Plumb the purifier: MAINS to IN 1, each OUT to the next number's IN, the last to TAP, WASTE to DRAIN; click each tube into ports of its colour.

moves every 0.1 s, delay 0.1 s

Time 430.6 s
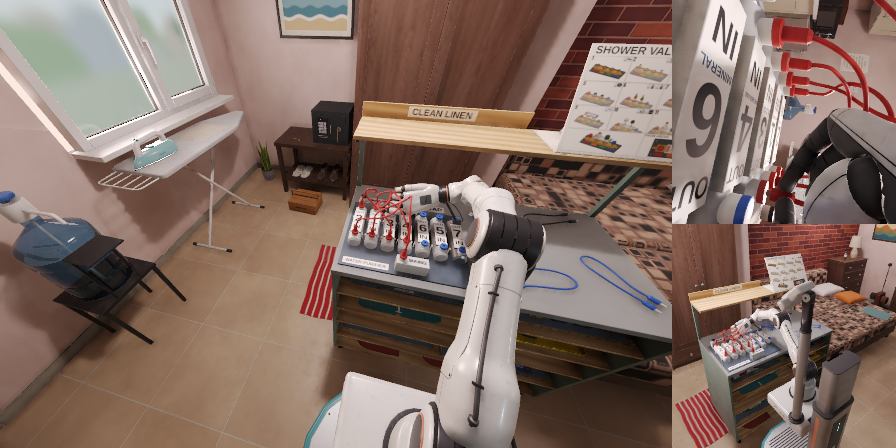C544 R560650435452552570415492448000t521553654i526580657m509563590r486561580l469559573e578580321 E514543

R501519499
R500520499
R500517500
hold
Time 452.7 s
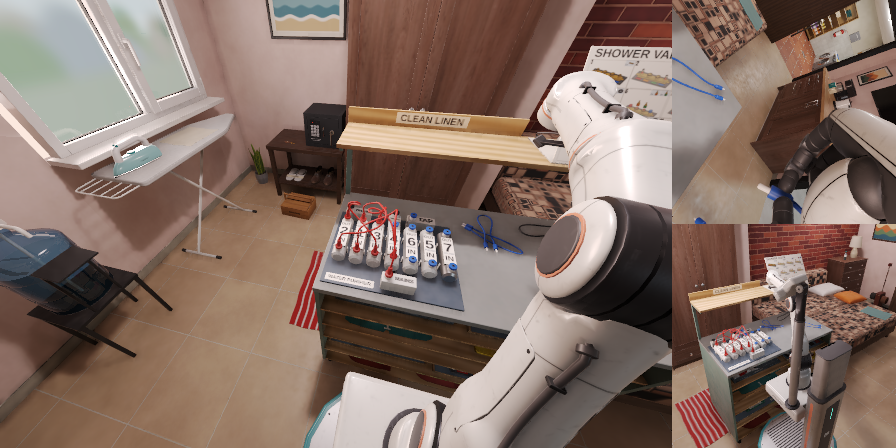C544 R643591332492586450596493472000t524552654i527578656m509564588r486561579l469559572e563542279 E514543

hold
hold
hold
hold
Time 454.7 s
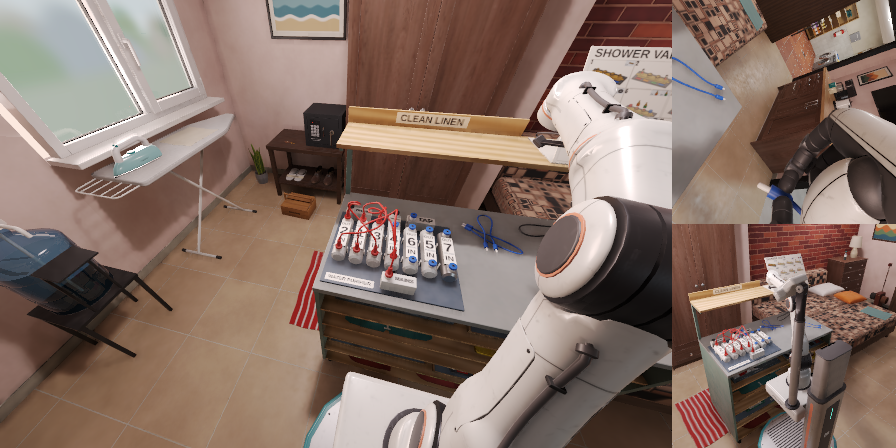C544 R643591332492586450596493472000t525552654i527578656m509564588r486561579l469559572e563542279 E514543

R488504484501502501500
R482505476502503502500
R477507471503504503500
R471508463505507504500t506523487i504480488
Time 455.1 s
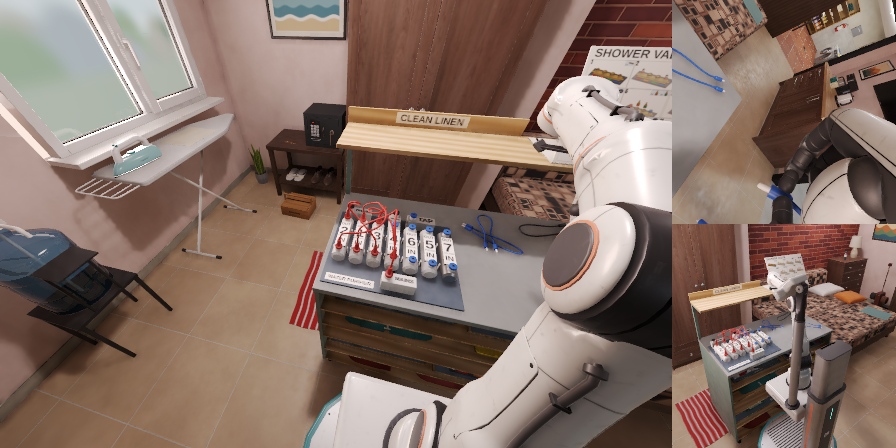C544 R638593326489587452595495470000t525552654i527578656m509564588r486561579l469559572e560539273 E514543

R466510457505509505500t506525485i504478486
R464512455505510506500
R464514457505511506500
R464516458505513507500t505525486
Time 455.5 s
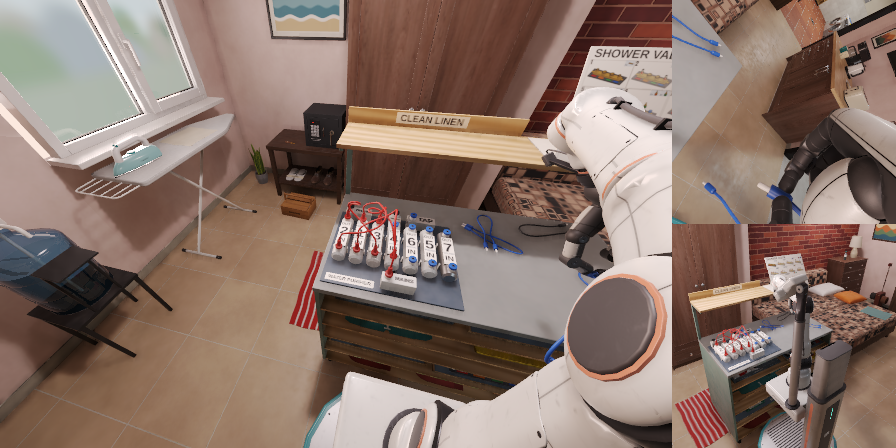C544 R622599308477590462590505457000t526552654i527578656m509564588r486561579l469559572e548536252 E514543

R465519460504514508500
R464525464503514508500
R465530469503515508500
R466536475502516508500
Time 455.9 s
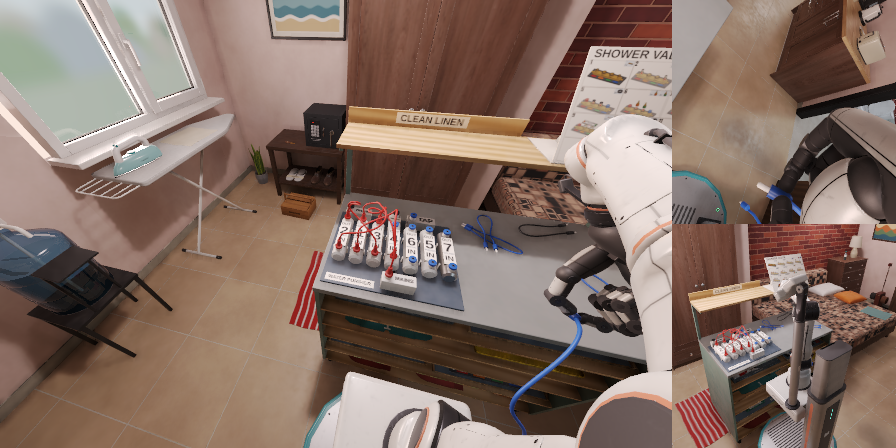C544 R608607294464589474580516443000t526552654i527578656m509564588r486561579l469559572e541536242 E514543

R470540482501517508500
R472545489500518509500
R475547496499518509500
R476548505498518508500
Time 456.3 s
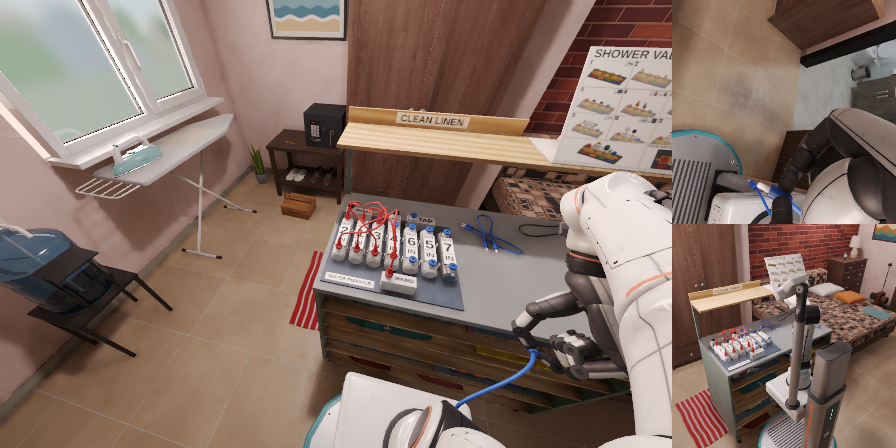C544 R592626286447584490558528423000t526552654i527578656m509564588r486561579l469559572e538537240 E514543

R478545515498518508500
R485533530497518508500
R492520543497518508500
R499508551496517507500
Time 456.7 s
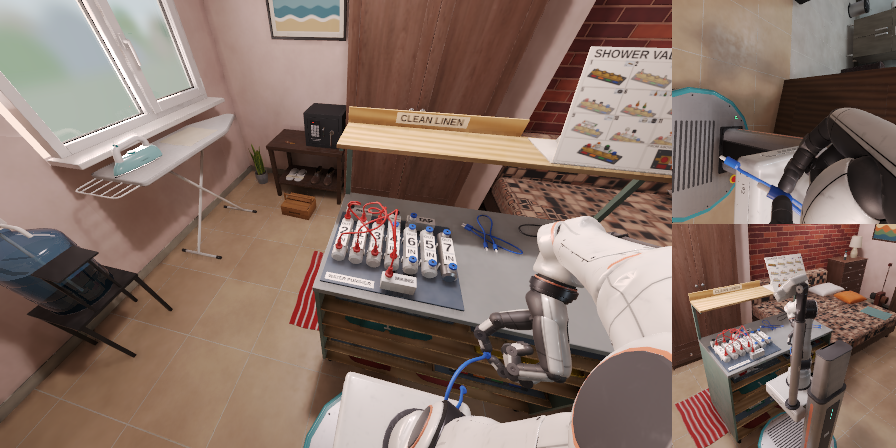C544 R583642293437577501535529411000t525552654i527578656m509564588r486561579l469559572e546535250 E514543

R503501554496517507500
R505499556495517508500
R506498555495517508500
R507499555494516508500
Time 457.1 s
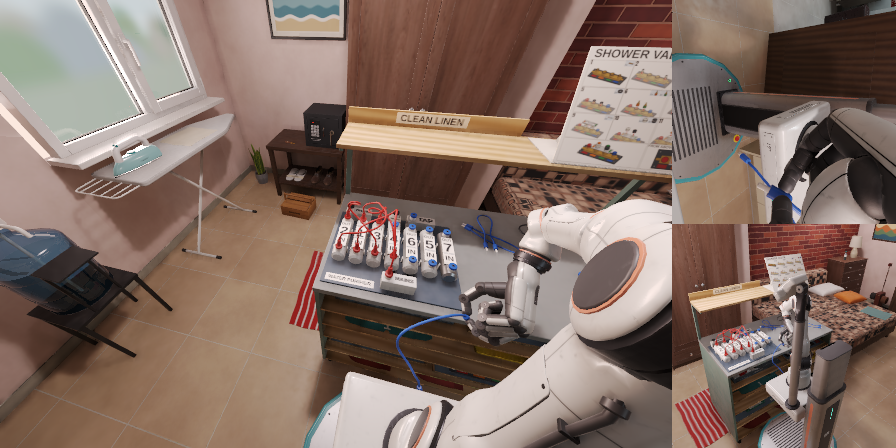C544 R583644319430570512505522403000t525552654i527578656m509564588r486561579l469559572e566541274 E514543

R507499556494515508500
R503499556494514508500
R497499555494514507500
R482500550494513507500
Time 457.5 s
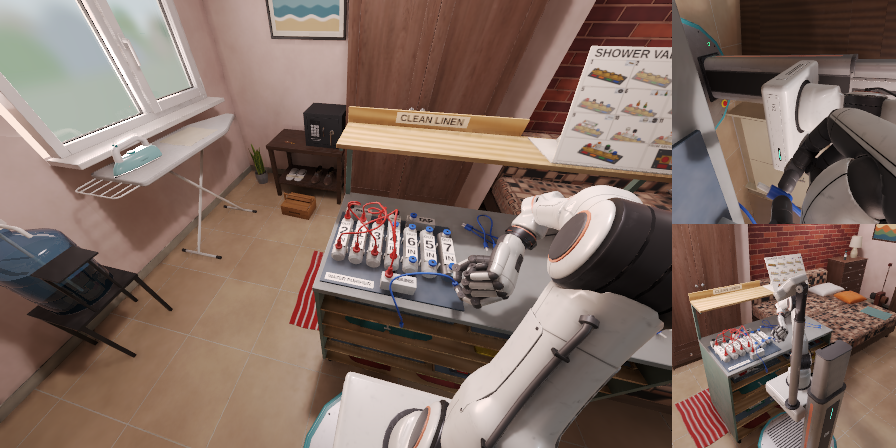C544 R584644340426565518485511402000t525552654i527578656m509564588r486561579l469559572e576549288 E514543

R468500543495512507500
R467500538496510506500
R474500536496508505500
R480500530497506504500
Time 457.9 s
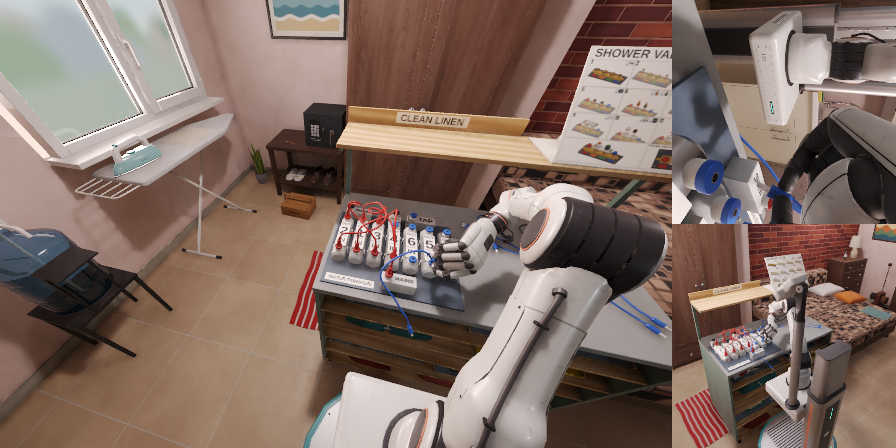C544 R574645359424561524469498405000t525552654i527578656m509564588r486561579l469559572e579557299 E514543

R482499521499505503500
R483498512
R486498506501502501500
R491497502
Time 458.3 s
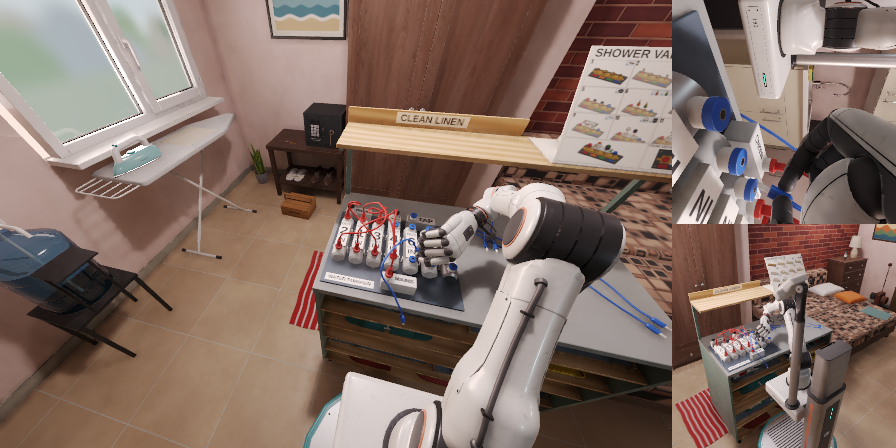C544 R565646369423559526463492407000t525552654i527578657m509564588r486561579l469559572e578561304 E514543

Rt505521489i503481489
Rt505517491i503485491m500501498r500501498l500501498
Rt504513494i501489494
Rt504512494i499490494m500500499r500501499l500501499
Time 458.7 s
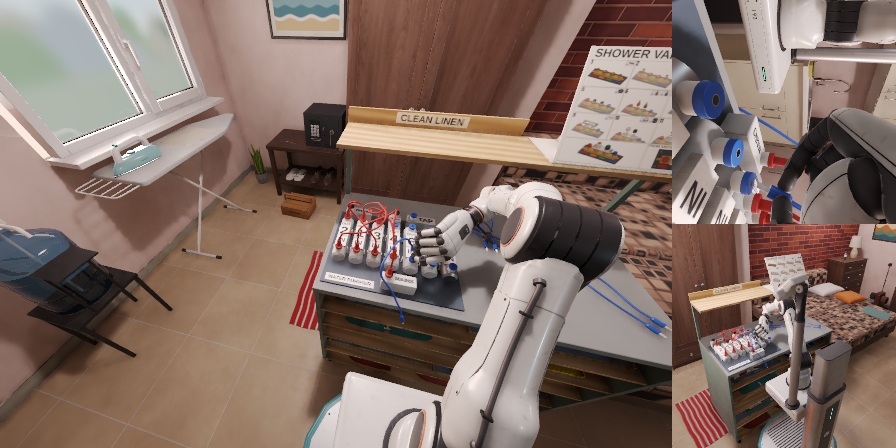C544 R563645370423558527462493408000t526552654i529578657m509565588r486562578l468560571e577560304 E514543

Rt503512494i497489493m500499501l501500501
Ri501490495r499500501
hold
R501499499
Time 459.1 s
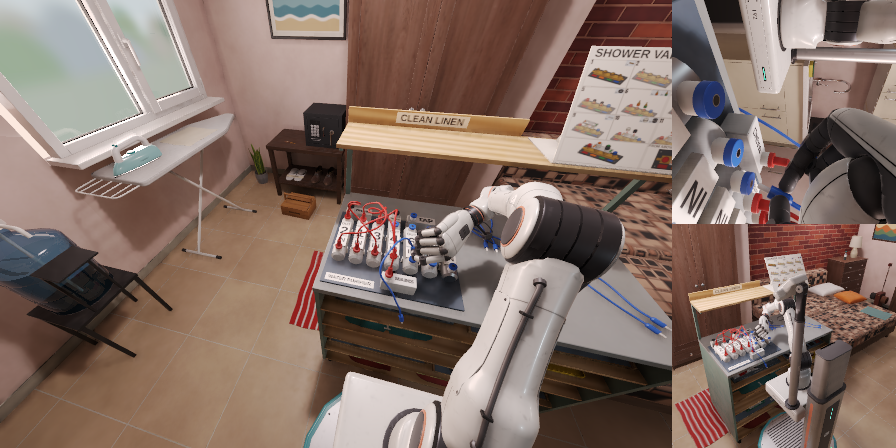C544 R563645370423558527462493408000t528551654i526579657m509564588r485562578l468560571e577560304 E514543

hold
hold
hold
R499500497504500498500
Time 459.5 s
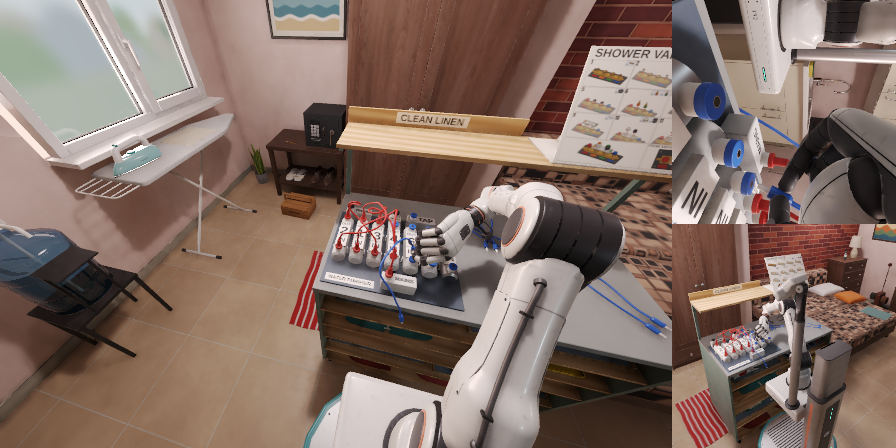C544 R564645370423558527462493408000t528551654i527579657m509564588r485562578l468560571e577560304 E514543

R498501496507500497500
R498501495508500496500t501513493i502489494m500500501r500499501l501499501
R498501496508500496500t501516492i502487493
R499502497505500498500t501519490i502484491
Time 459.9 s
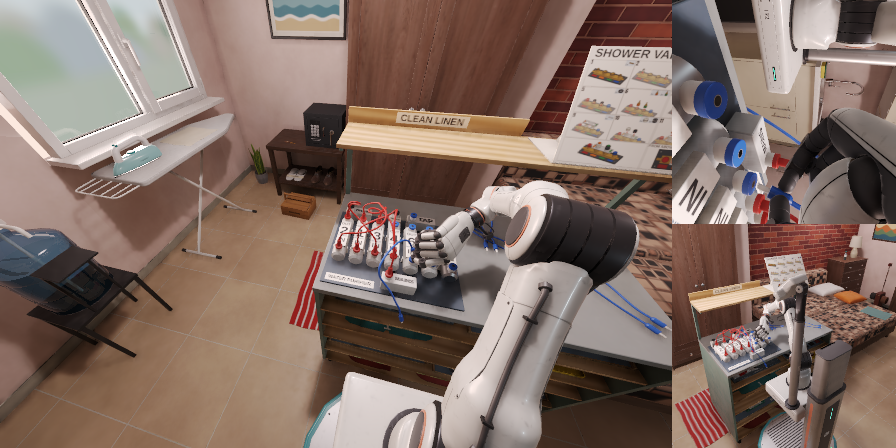C544 R563646369425558532462502407000t528551654i527579657m509564588r485562579l468560571e575556301 E514543

R500504498t501521488i503482489
R501504499t502523487i504480488
R500503499t502520489i504483490m500500499r500501499l500500499
R501502499t501515492i502487493m500501498r500502498l500501498
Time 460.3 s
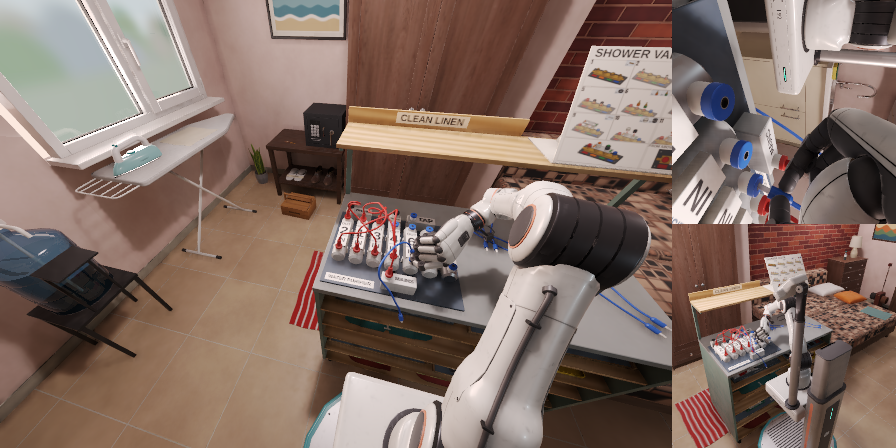C544 R563648369426558534462507408000t527552654i527579657m509564589r485561579l469559572e575555299 E514543

Rt501512494i502490495r500501498l500501499
R502500498t501513493i502489494m500500501l501500500
R503501498t502516492i503486493r500499501
Rt502518490i503484491
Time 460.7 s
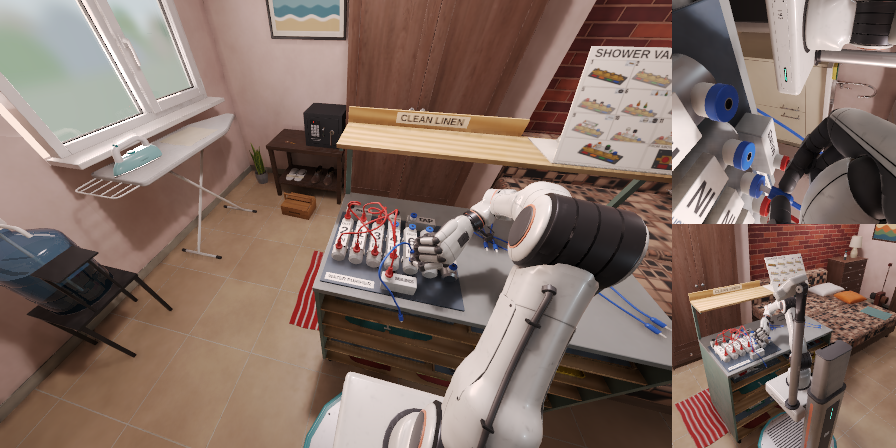C544 R563648369426558534462507408000t527552655i526579657m509565588r486562578l468560571e575555300 E514543

R503501499t503521488i504481489l501500501
Rt503523487i504479487
Rt503525485i505477485
hold
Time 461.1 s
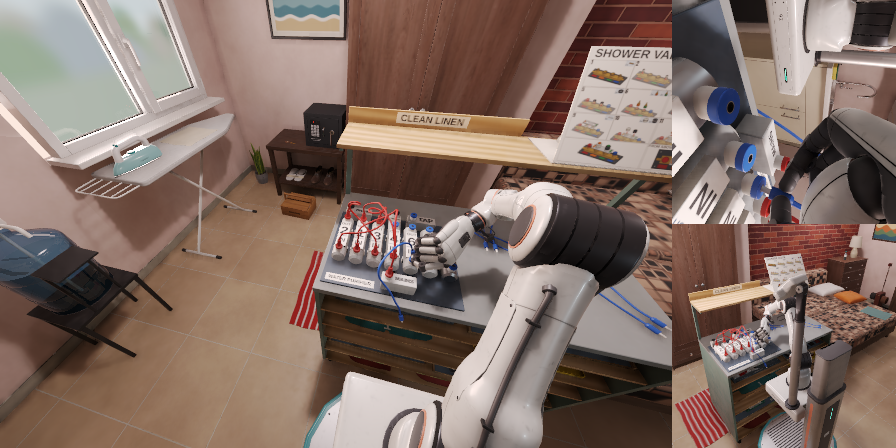C544 R564649369426558534462506408000t526552655i526579657m509564589r486561579l468560572e575556300 E514543

hold
hold
R503501498
R505502497t503523486i505478486
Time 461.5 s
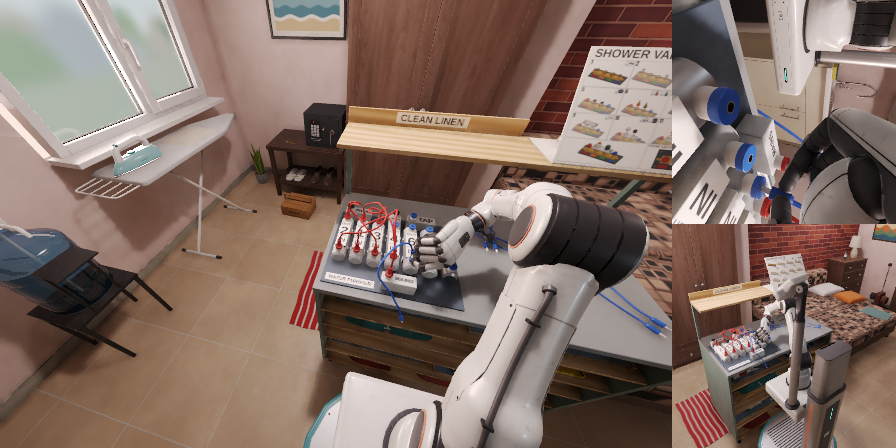C544 R564649369426558534462506408000t526552655i526579657m509564589r486561579l468560572e575556300 E514543

R505503497t503522487i504479487
R506503497t503521487i504480487
R505503497
R504502498t503520488i503480487
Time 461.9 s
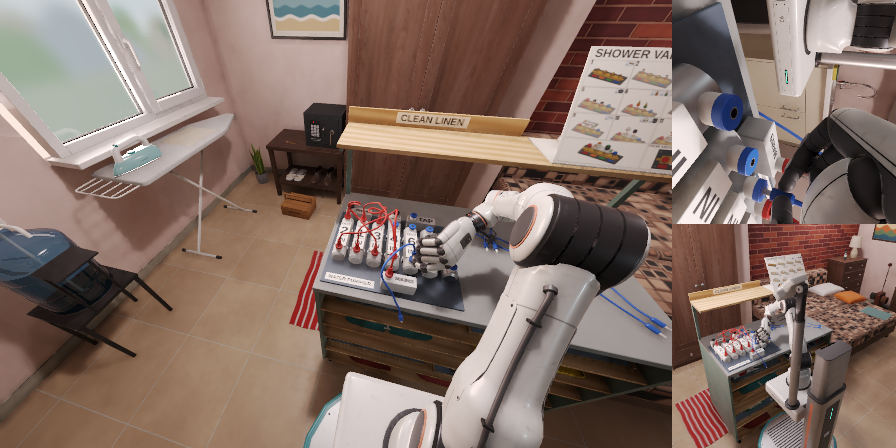C544 R565649368426558534462507408000t525552655i527580658m509564589r486561579l468560572e576556300 E514543

R503501499
hold
hold
hold
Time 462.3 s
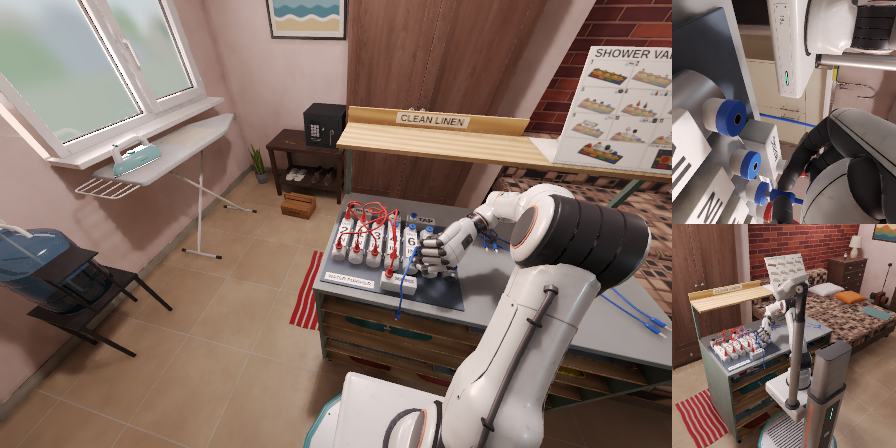C544 R566650368426558534462506408000t525552654i527580658m509564589r486561579l468560572e576556300 E514543

R501501499t504518490i502481489
R500501498t504517490i502483489
R501502498t504516491
R501503499t504515492i500484490
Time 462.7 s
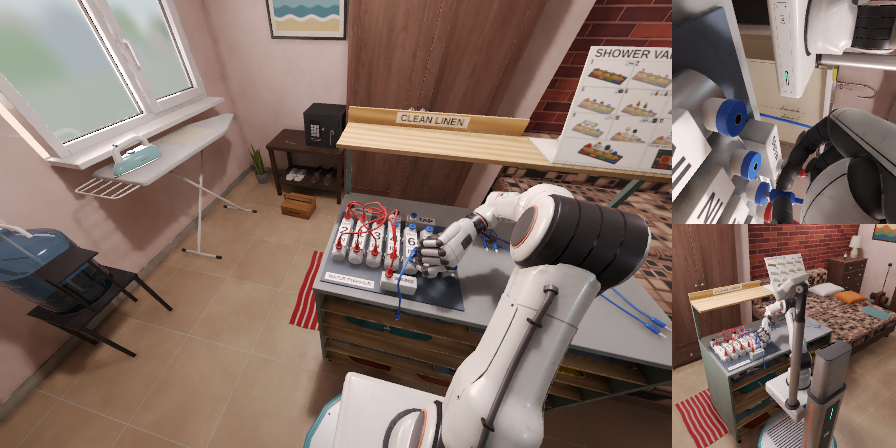C544 R566650368426558534462507408000t525552654i527580658m509564589r486561579l468560572e576556300 E514543

R500503499i503485491
R500502498i503486492
hold
Rt503515492
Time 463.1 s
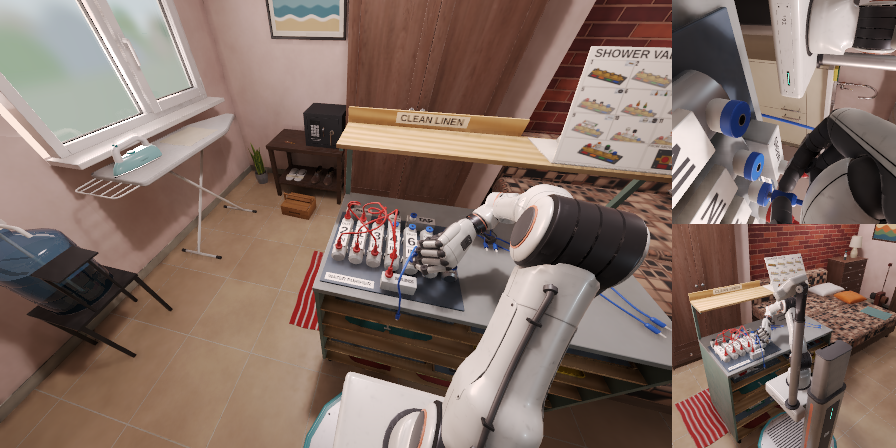C544 R566651368426558534462507408000t525552655i527579657m509564589r486561579l468560572e576556300 E514543

hold
Rt504517491i503484491
R500503499t504521488i504481488
R500504499i503480487
R500506499t504523488i504478487
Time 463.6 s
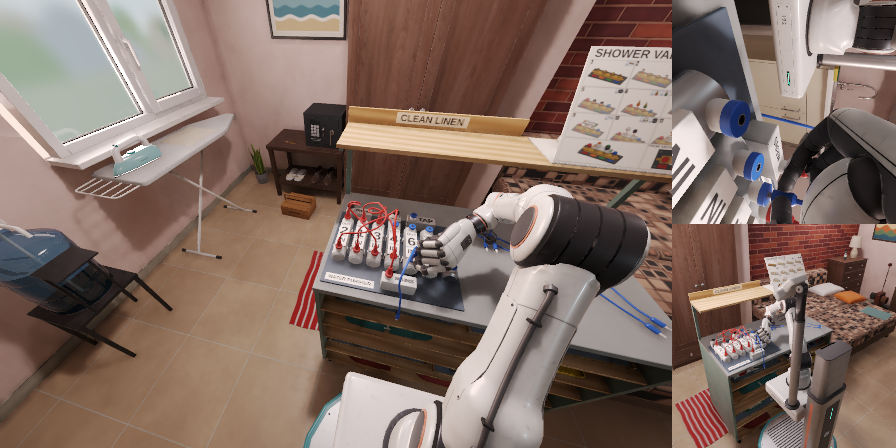C544 R566651368426558534462507408000t525552655i526579657m509564589r486561579l468560572e576556300 E514543

R500507499
R500508499
R500507498
R500507498
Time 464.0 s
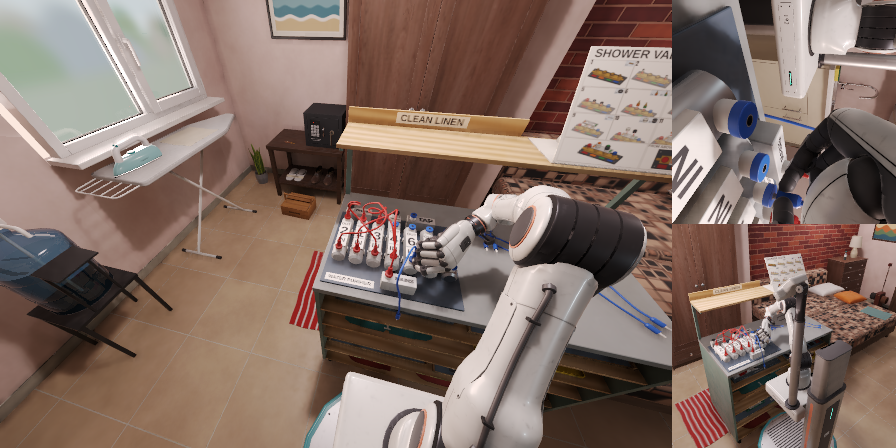C544 R566652368426558534462507408000t523552655i526579658m509564589r486561579l468560572e577557301 E514543

R500506498
Rt504522488i505478486
hold
hold
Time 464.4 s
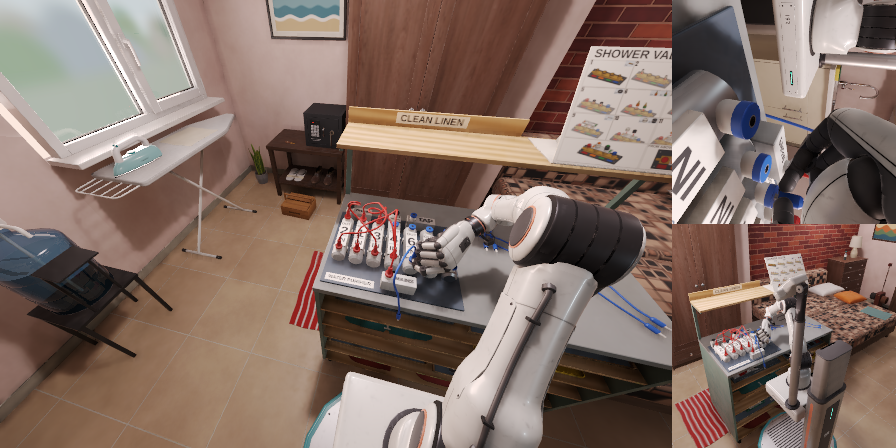C544 R566653368426558535462507408000t523552655i526579657m509564589r486561579l468560572e577557301 E514543

R500503499
R500500499
R499499499
hold
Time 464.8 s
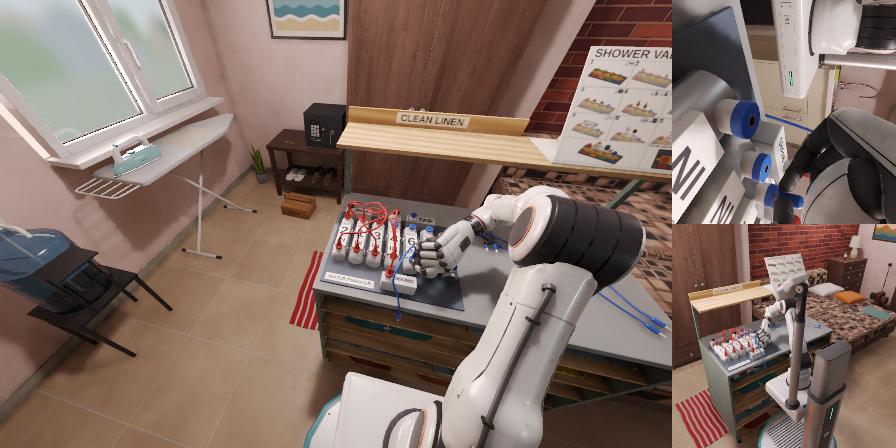C544 R565652368426559534462506408000t523552655i526579657m509564589r486561579l468560572e577557301 E514543

hold
Rt502512495i502488494
Rt499500500i500499500
Rt500499500i500501500
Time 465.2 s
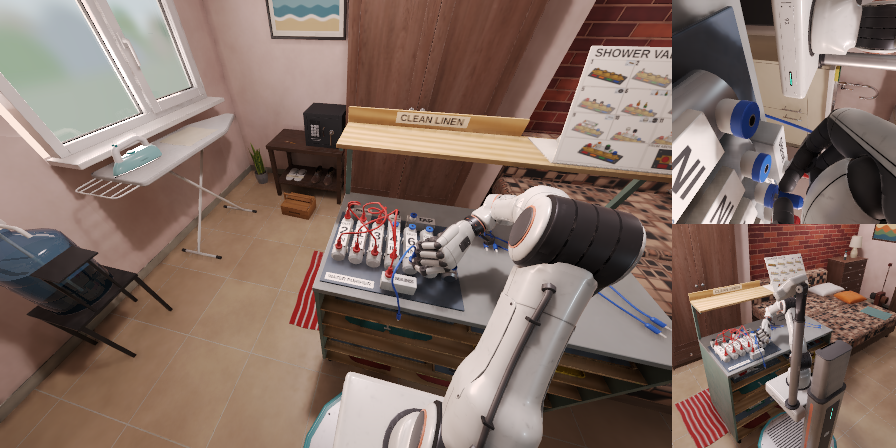C544 R565652368426558534462506408000t523552655i526579657m509564589r486561579l468560572e577557301 E514543

Rt500498500i500502500
Rt500498500i499503500
Rt500497500i499503500
Rt500493500i499508500m500498506r500498505l501498505
R500499499t501494500i499506499m500497510
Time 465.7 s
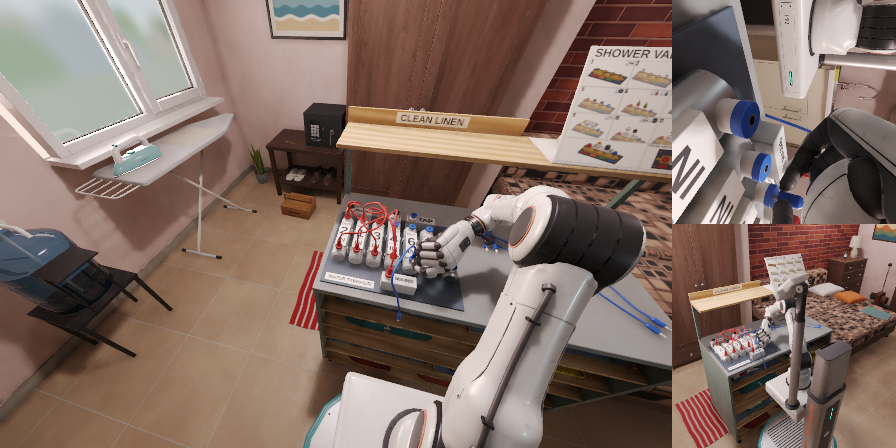C544 R565653368426558534462507408004t523548655i525583658m509564589r486561579l469560572e577557301 E514543

Rt501498500i500503499m500497511r500497509l501497508
Rt501502500m500500509r500499506l500499505
R500497499499500500500m500501507r500500505l500500504
R499494500496500502500m500500503r500500503l501500502
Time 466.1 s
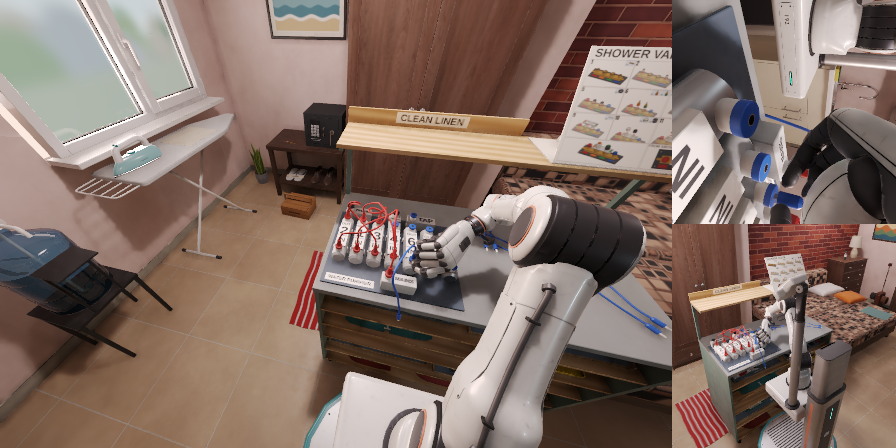C544 R565652368426558534462506408008t524545655i525588657m509561602r486558589l469556580e577557301 E514543

R498492501493500503500m500500502r500500503l501500502
R498492502492500503500l501500502
R497491501492500503500r500499502l500500502
R497491501492500504500r500499502
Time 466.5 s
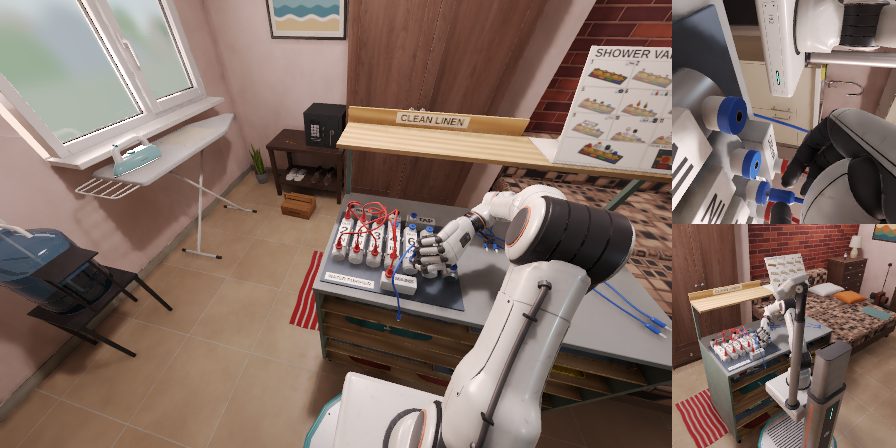C544 R565650369425559529462497408007t524546655i525588657m509561604r486558592l469556583e577559303 E514543

R498494501494500503500l501499501
Rl501499501
R499499499m500500501
R499499499500500501500
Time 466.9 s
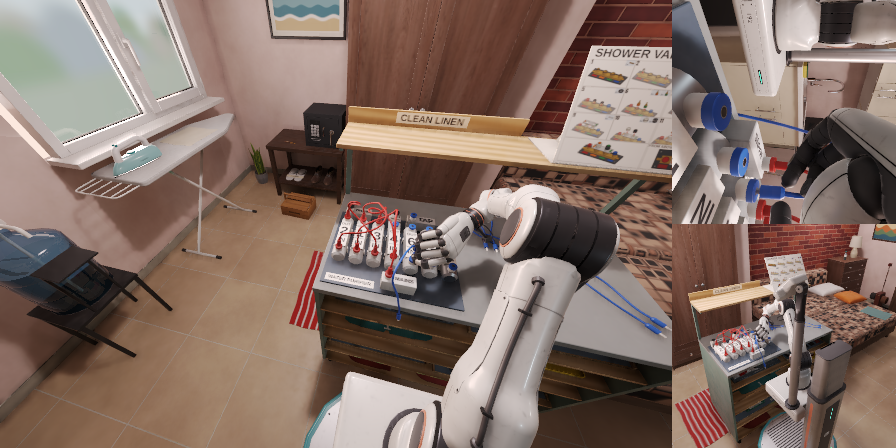C544 R564647369423559524462488408007t524546655i525588657m509562605r486557594l470556584e578562305 E514543

hold
hold
R501498499
hold
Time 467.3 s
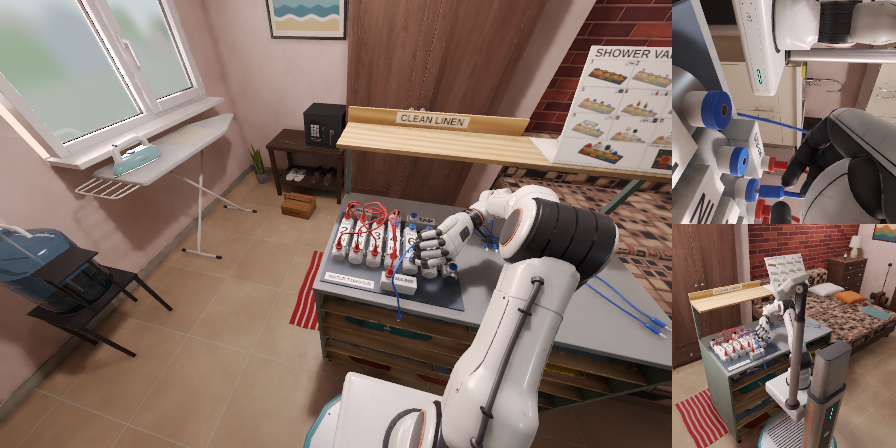C544 R564647369422558524462488408007t524546655i525588657m509561605r486557594l470555585e578562306 E514543

R500498499
hold
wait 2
Rt500505500i500495500
hold
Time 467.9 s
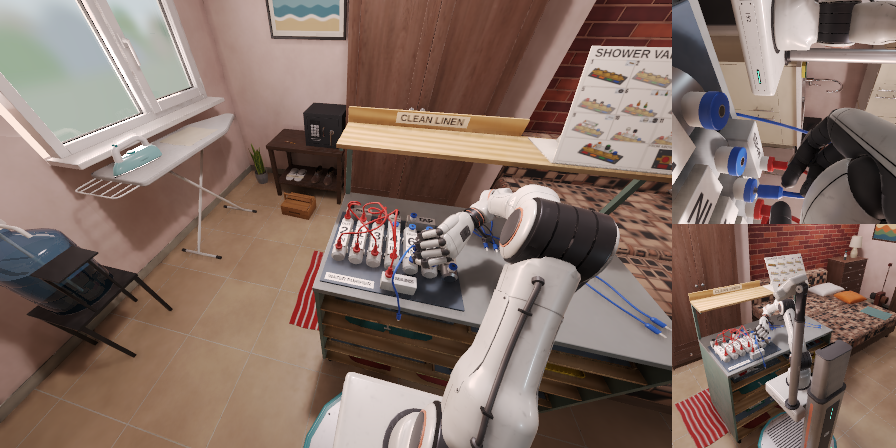C544 R564646369422558524462488408007t524546655i525588657m509561605r486557594l470555585e578562306 E514543

Ri500495500
Rt500503500i501495500
Ri501495500
Rt500503500i500499500
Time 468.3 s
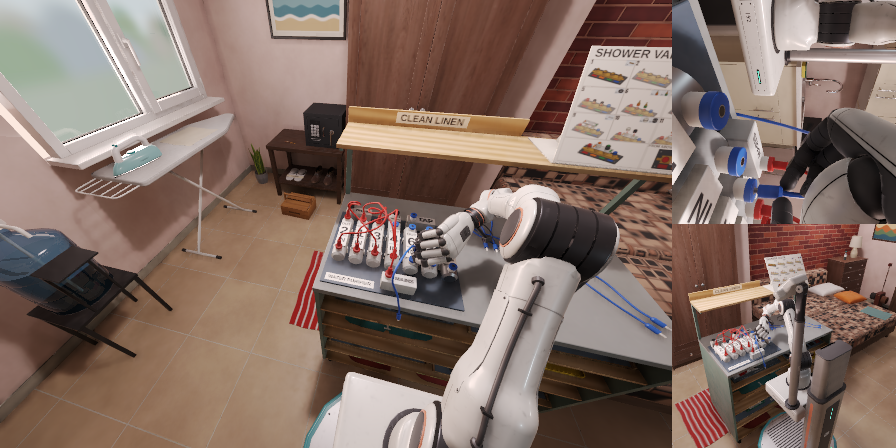C544 R564646369422558524462488408000t524552655i526581657m509561605r486557594l470555585e578562306 E514543

Rt500504500
Rt500500499i500498499
Rt501501498i501495498m499500499r500500499l500500499
Rt501502498i501494498m500499495r500500496l501500496
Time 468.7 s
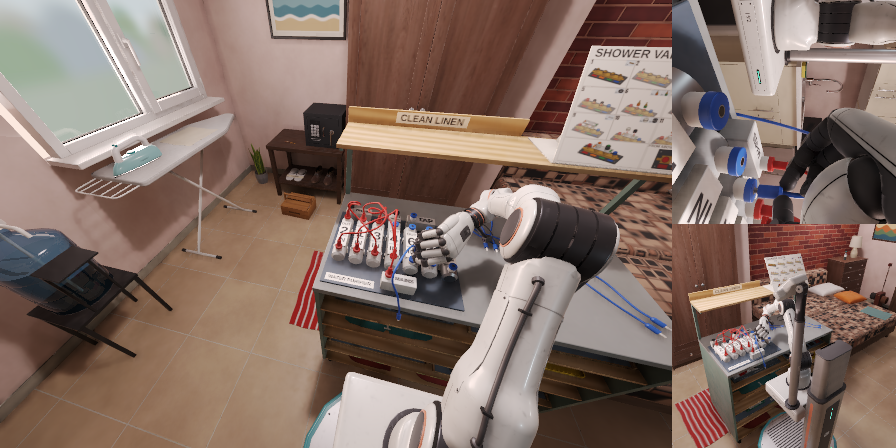C544 R564646369422558524462488408000t524553654i526581657m509561605r486557594l470555584e578562306 E514543

hold
Rt501504499i501495498m500500495r500500496l501501496
Rt500505498i501494497m500500495r500500496l501501496
Rr500500496
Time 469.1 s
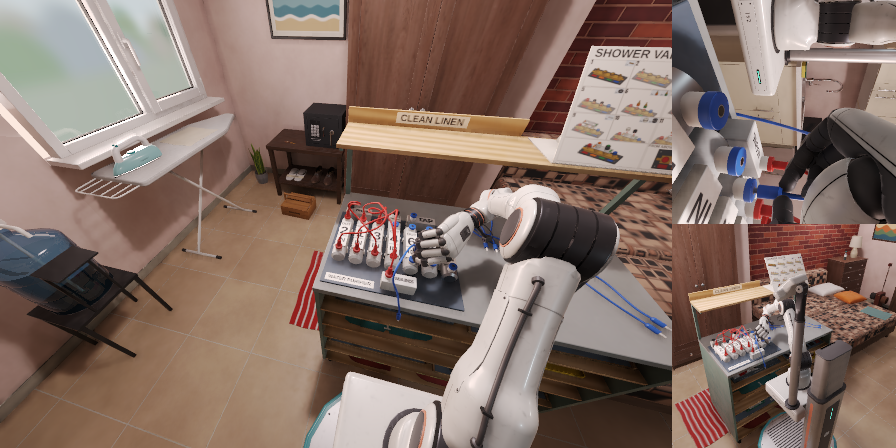C544 R564646369422558524462488408000t525553654i526579657m509561599r486557588l470556579e578562306 E514543

Rt501506497i501493496m500500496r500501496l500501497
R500501499t502514493i503486492m500500496r500501496l500501497
R501503500t504524487i505477486m500501497
R501506500t505530482i506472481m500501497r499501497l500501498
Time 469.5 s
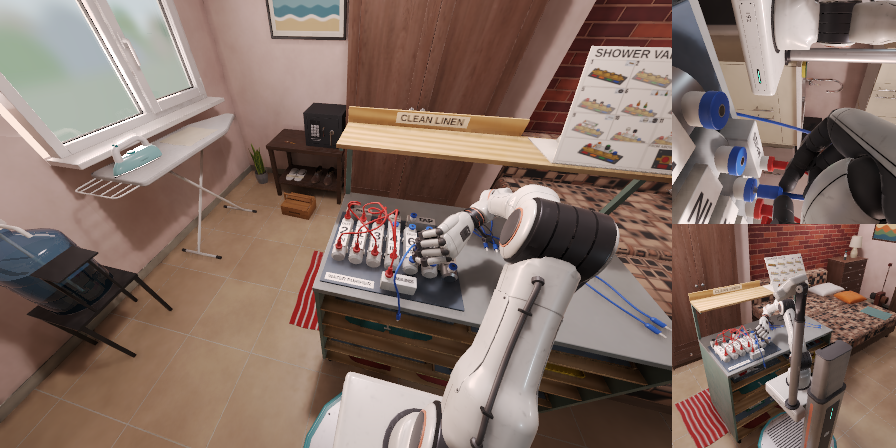C544 R564646369422558525462488408000t524554654i527578656m509561594r486558584l470557576e578562306 E514543

R500508499m500501497l500501498
R500510498m500501497r499502498l500501498
R500512498t506529482m500502498r500502498l500501498
R500512499i506472482m500502498r500502498
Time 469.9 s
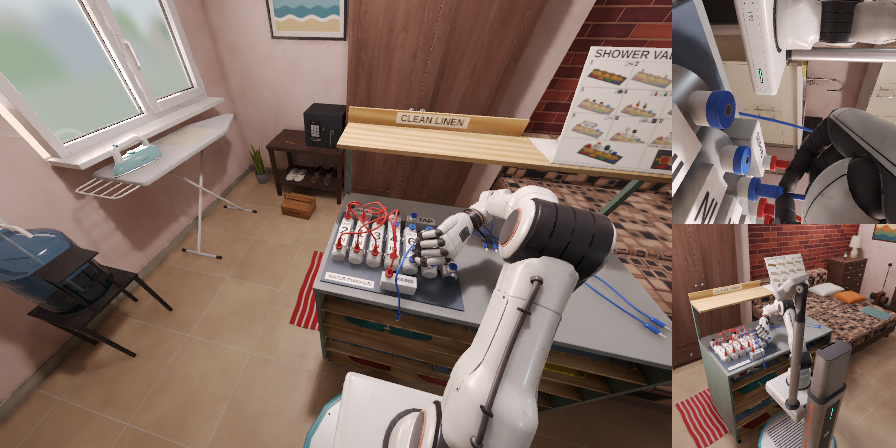C544 R564648370422558525462488408000t522556654i526578655m509563590r486560581l469559573e579563307 E514543

R501511498m500501499r500502498
hold
R501511499
hold
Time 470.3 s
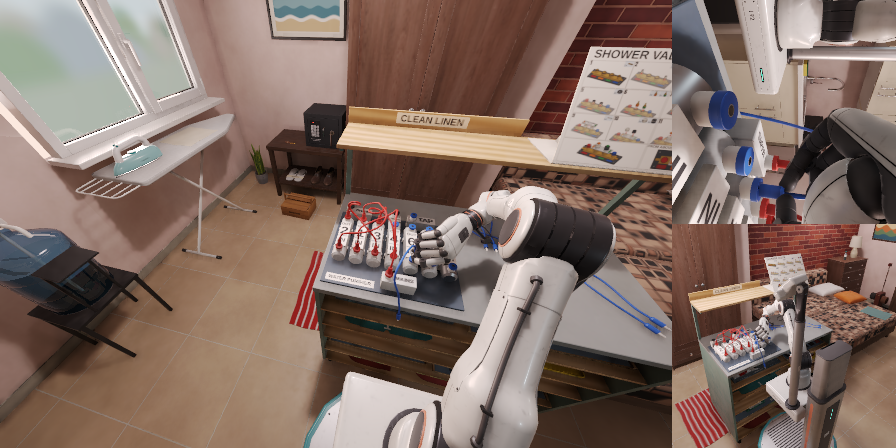C544 R564648370423558525461488409000t522556654i526578655m509564589r486561579l469559572e579563307 E514543

hold
R502507499
R502503499
R501500499
R501498499
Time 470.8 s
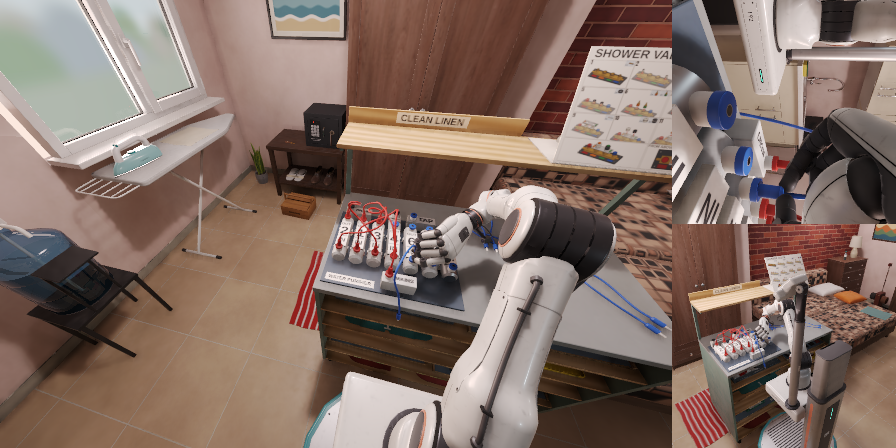C544 R564648370423559524462488408000t522556654i526578655m509564589r486561579l469559572e579562307 E514543

R501498499
R502498499
Rt507529481i506472481
hold
